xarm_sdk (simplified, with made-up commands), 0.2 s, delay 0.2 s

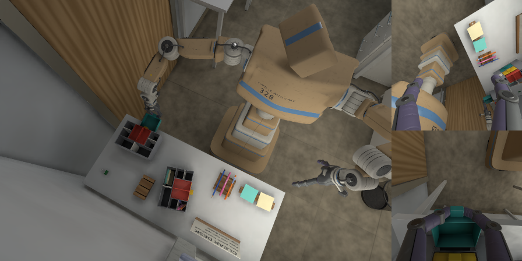R 338 -588 40, 10 1 -99, -3 100 1, 18, tips 0 -18 144, 0 17 146. L 370 211 384, -9 -27 -96, 90 -43 3, 126, tips 0 75 146, 0 -74 147. Base. Camera 680 -141 1316, -27 -14 -95, -45 89 0
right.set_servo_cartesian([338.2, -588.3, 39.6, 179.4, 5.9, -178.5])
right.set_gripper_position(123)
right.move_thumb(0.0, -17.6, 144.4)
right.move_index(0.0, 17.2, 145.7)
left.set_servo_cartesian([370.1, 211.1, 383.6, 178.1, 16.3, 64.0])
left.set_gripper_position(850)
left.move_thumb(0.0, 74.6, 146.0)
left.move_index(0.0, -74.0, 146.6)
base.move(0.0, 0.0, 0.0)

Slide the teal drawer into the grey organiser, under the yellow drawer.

right.set_servo_cartesian([347.1, -587.8, 40.2, 179.4, 5.9, -178.5])
right.set_gripper_position(24)
right.move_thumb(0.0, 21.5, 118.4)
right.move_index(0.0, -37.7, 97.7)
left.set_servo_cartesian([370.3, 211.1, 383.5, 178.1, 16.4, 64.0])
base.move(-0.1, 0.0, 0.0)
